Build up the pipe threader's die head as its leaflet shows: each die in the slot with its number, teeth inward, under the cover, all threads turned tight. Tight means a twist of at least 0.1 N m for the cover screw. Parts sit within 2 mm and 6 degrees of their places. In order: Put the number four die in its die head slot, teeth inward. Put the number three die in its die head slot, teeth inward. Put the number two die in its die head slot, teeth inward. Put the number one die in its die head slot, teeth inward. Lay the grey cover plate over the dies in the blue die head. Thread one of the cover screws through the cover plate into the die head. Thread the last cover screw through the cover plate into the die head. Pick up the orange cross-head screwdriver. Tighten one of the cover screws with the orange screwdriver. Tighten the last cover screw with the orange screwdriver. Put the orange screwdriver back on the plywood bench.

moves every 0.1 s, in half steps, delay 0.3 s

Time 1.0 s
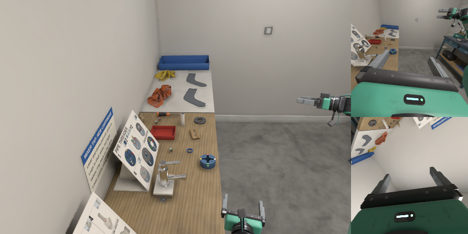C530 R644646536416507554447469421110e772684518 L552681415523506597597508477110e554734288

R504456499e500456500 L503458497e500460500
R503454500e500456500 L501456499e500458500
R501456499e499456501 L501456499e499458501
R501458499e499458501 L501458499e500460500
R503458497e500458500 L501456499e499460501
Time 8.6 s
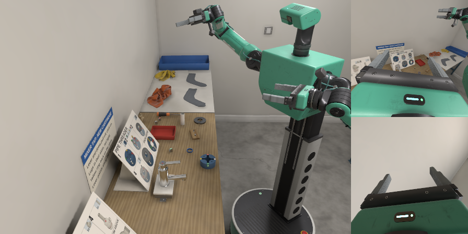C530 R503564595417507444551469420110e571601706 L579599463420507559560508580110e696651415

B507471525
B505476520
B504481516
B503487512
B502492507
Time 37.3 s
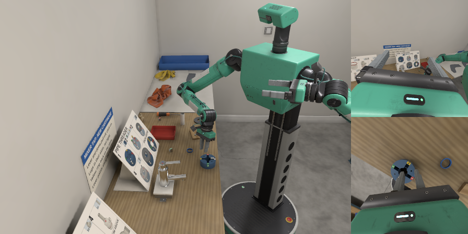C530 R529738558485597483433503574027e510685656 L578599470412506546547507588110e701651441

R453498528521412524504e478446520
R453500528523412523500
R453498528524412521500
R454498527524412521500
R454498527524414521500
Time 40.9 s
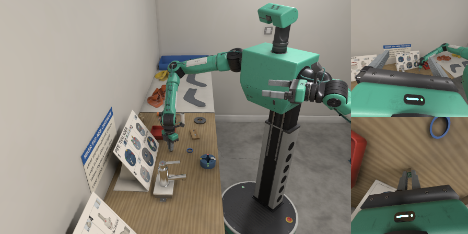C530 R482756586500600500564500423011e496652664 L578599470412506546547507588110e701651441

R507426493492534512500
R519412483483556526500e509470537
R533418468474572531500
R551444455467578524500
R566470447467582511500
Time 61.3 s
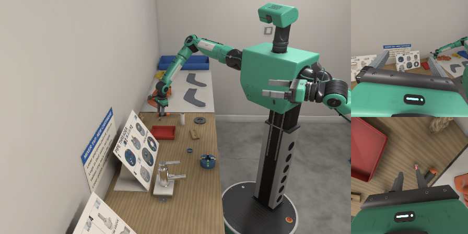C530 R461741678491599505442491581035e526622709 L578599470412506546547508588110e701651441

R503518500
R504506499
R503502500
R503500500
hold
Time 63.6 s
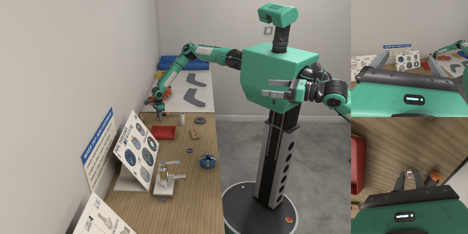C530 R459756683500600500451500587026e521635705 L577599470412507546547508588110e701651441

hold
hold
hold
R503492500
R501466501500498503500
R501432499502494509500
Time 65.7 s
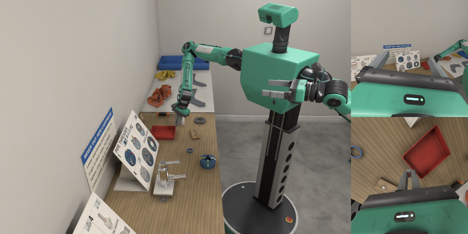C530 R494734624470595499420476555011e522632705 L578599470412507546547507588110e701651441

R573498390493474498500
R572498388493474498500
R573500390495476494500
R575500391499478487500
R576500396507478481500e472574378
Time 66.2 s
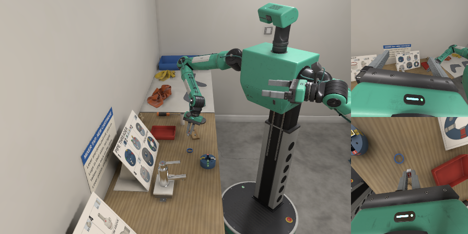C530 R513734594473596487408479534011e512654691 L578599470412507546547507588110e701651441

R575506404520480474500e472566359
R569514415529484472500e481560351
R552530438524488479500e494548388
R529542466512492489500
R512536489
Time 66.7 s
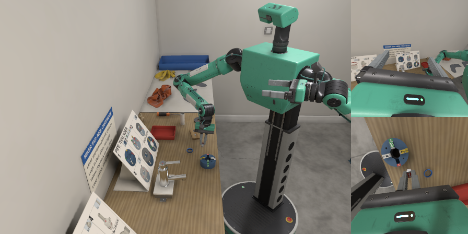C530 R532735566492599492401493515011e505675661 L578599470412507546547507588110e701651441

R504520502
R501508504
R500504503
hold
hold
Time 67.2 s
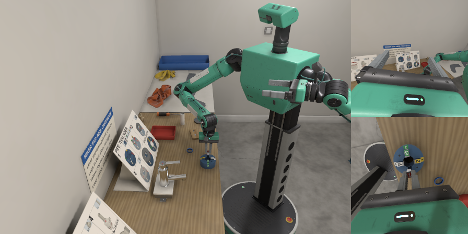C530 R538743559500600500400500510011e505683645 L578599470412506546547508588110e701651441

hold
hold
hold
hold
R500500503
R498500504
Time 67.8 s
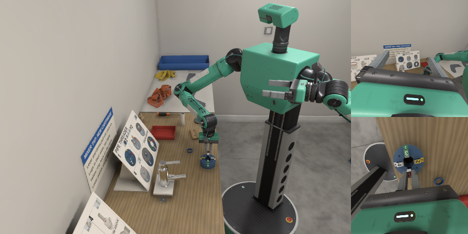C530 R538744559500600500400499510011e505683645 L578599470412506546547507588110e701651441

hold
hold
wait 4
R501502501
R500506500
R500510500
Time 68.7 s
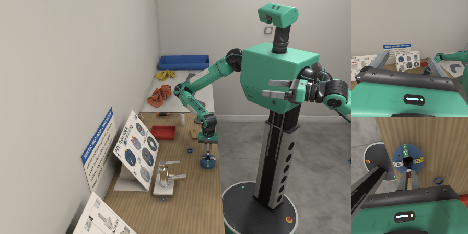C530 R537744559500600500400499510011e505683646 L578599470412506546547507588110e701651441

R500510500
R501510501
R500508503
R501508504
R501506504
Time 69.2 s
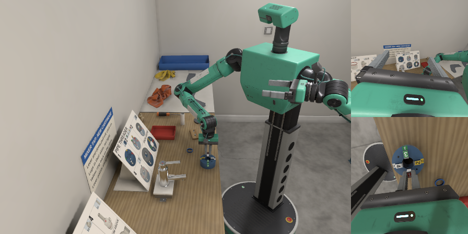C530 R537746558500600500400500510011e506684646 L578599470412506546547507588110e701651441

R501506504
R501506504
R501508504
R500508503
R500506500
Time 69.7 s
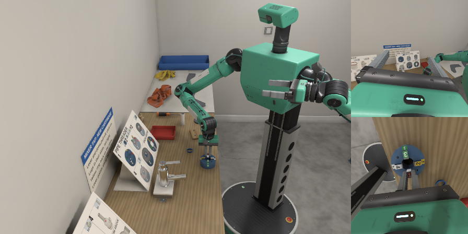C530 R537748559499600500400499510011e506685646 L578599470412506546547507588110e701651441

R500504500
hold
hold
R500498503
hold
hold
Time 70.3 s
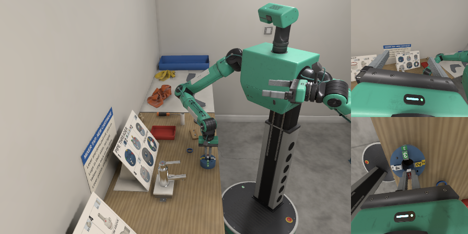C530 R537750559500600500400500510011e507685646 L578599470412506546547507588110e701651441

hold
R501500501500500500513
hold
hold
R500498503
R501490507
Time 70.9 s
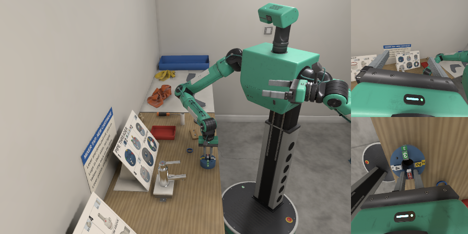C530 R537750559500600500400500510024e507685646 L578599470412506546547507588110e701651441

R500466518499500501500
R498452540494498508512
R494460578480494520500
R492476609473490529530
R492488627477490528500
R494494629489490523522
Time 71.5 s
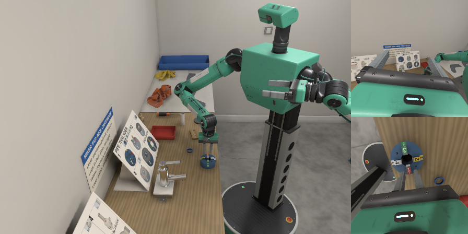C530 R537744562497600498400498509025e506683650 L578599470412506546547507588110e701651441

R495498630503490519500
R496500629513488512521
R498500633519488510500
R497500636522490507512
R499500637524490506500
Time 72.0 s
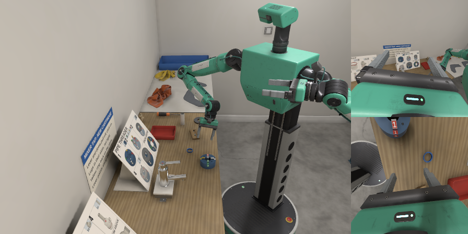C530 R535741594476596484403476501077e513665685 L578599471412506546547508588110e701651441

R499500637524490503500
R499500635526490499500
R499500635526492496500
R503500636529492488500
R504500635531494481500
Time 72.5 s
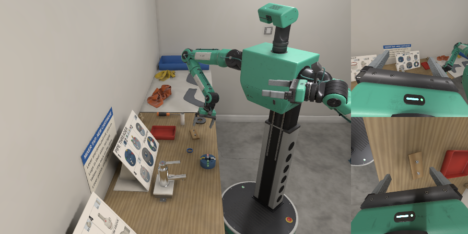C530 R535741630471596500405472486109e521640704 L578599470412506546547508588110e701651441

R506506631531496475500
R506516615528498475500e516464510
R502532581521498484500
R502542541510498494500
R503534519
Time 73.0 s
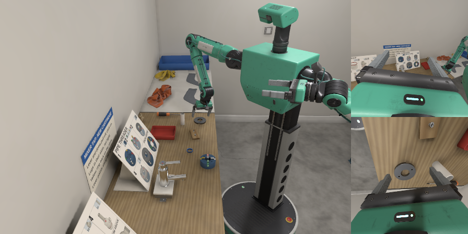C530 R535742666483596523404490474109e528618710 L578599470412506546547508588110e701651441

R501518504
R503508500
hold
R503500500
hold
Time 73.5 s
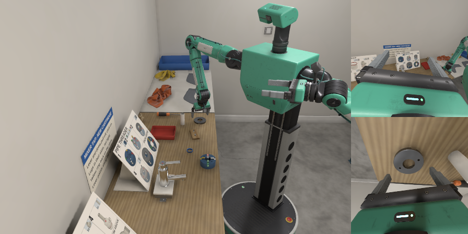C530 R535750677491594533404500472109e528621710 L577599470412507546547507588110e701651441

hold
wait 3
R503500500
hold
hold
R500518500500500500496
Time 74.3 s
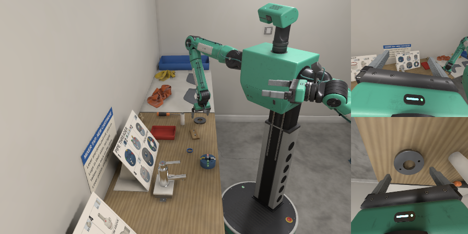C530 R536750677490594533404500472109e528622710 L578599470412506546547507588110e701651441

R499538499
R500542500
R501532501
R503518500
R501506499
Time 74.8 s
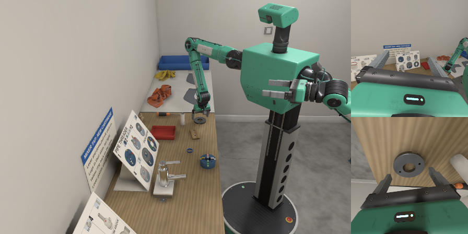C530 R535754677491594533404500472105e526626709 L578599470412506546547508588110e701651441

hold
hold
hold
R501500501500500500460
R501500501500500500460
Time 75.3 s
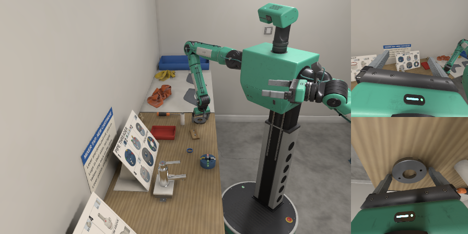C530 R535759677490594533404500472105e525630708 L578599470412506546547508588110e701651441

R503500500500500500460
R503500500500500500490
R503494500500500500490
R503472500500500500490
R501444501
R501414501
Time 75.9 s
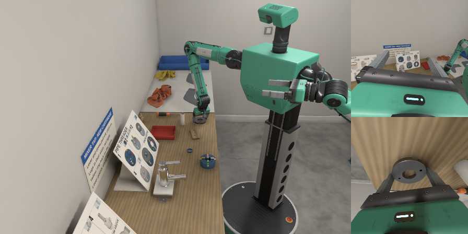C530 R535759677491594533404500472092e525631708 L578599470412506546547508588110e701651441

R503396500
R503396500
R503408500
R500428500e537434505
R501448501
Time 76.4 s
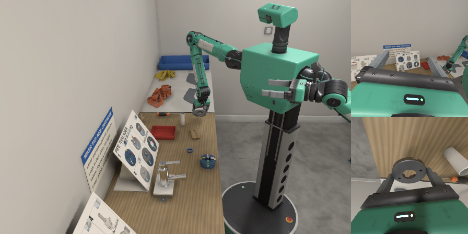C530 R535740677491594533404500472092e530615711 L577599470412507546547508588110e701651441

R501472501
hold
hold
hold
R503496500
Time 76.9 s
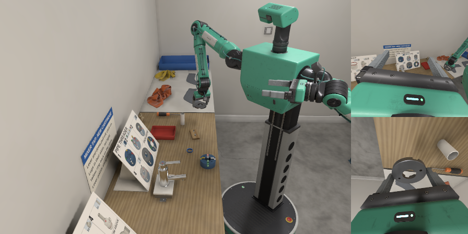C530 R535727677491594533404500472092e538599712 L578599470412506546547508588110e701651441

R503496497
R503498495
R502502487500496500500
R501506480500494500500
R503510470500492500500e489542502
R504512462500490500500e486552502
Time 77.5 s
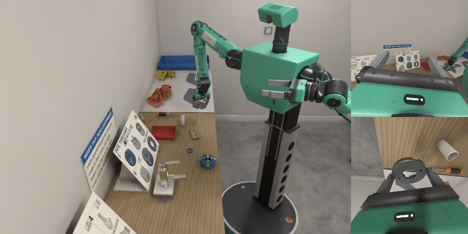C530 R535727676491594533404500472092e537599712 L578599470412506546547508588110e701651441

R503514452500488500500e477560499
R502516445500486500500e472572493
R500516436500484500500e468578488
R500516428499480501500
R501514422499476501500
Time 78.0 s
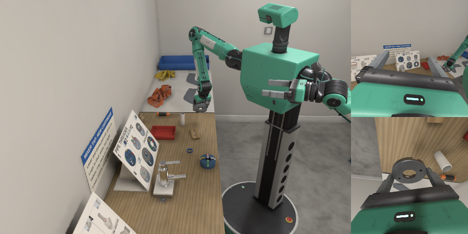C530 R535730668488594532407500464092e533610712 L578599470412507546547508588110e701651441

R502512415500474500500
R501508408500472500500e451592450
R502502402500470500500
R499496397499466501500
R505492394500462500500e450582419
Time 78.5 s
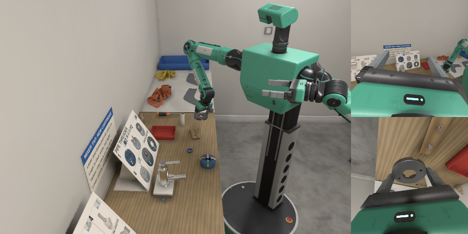C530 R535735648482594529415500447092e523633707 L577599470412507546547507588110e701651441

R505484391500458500500e448570408
R507478387499454501500e445556396
R508472389497452500500e448540393
R510464390499450499500e452526388
R511458392500450500500e452512382
